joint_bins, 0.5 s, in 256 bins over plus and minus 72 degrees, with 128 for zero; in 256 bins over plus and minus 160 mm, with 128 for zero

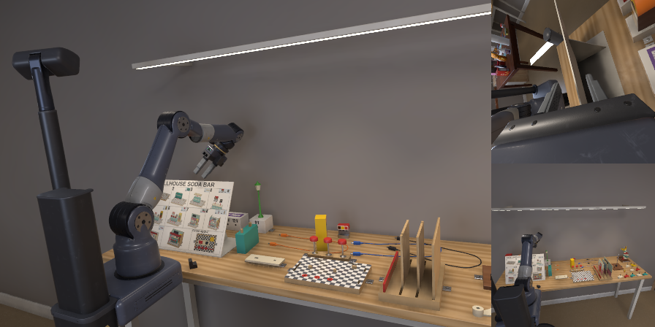R joints 8 45 53 34 113 -83, 527 47 295, -41 58 -70, 86 -1 -51, 51. Torso joints 592. Base. Camera -823 -947 618, 86 49 -18, 48 -87 -10

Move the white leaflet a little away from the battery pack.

123 125 144 128 115 125 91 128 128 128 128
